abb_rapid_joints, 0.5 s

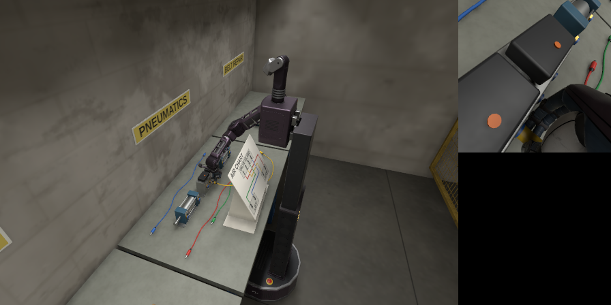R joints 53 -5 -108 60 -125 81 -13, 400 69 60, 0 29 -96, 7 -95 -29, 9, tips 10 30 103, 19 52 105, 5 52 106, -8 36 47, -19 35 43. Torso joints 934. Base. Camera -197 1148 1132, 34 -75 -56, -91 -41 0
MoveAbsJ [52.9,-5.5,-107.9,59.8,-125.0,81.3,-13.3], vmax, fine, tool0;
g_MoveTo 9.1;
Set_thumb [10.1,30.4,103.2];
Set_index [19.4,52.3,105.2];
Set_middle [5.3,52.0,105.7];
Set_ring [-8.3,36.0,46.9];
Set_little [-18.7,35.5,42.6];
Set_torso [933.6];
Set_base [0.0,0.0,0.0];

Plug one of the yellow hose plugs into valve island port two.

MoveAbsJ [52.7,-5.5,-108.0,59.9,-124.8,81.3,-13.3], vmax, fine, tool0;
g_MoveTo 23.3;
Set_thumb [10.4,19.9,103.8];
Set_index [19.0,62.3,105.5];
Set_middle [5.3,61.5,105.5];
Set_ring [-8.3,36.0,48.3];
Set_little [-18.1,34.5,43.6];
Set_base [-0.1,0.0,0.0];
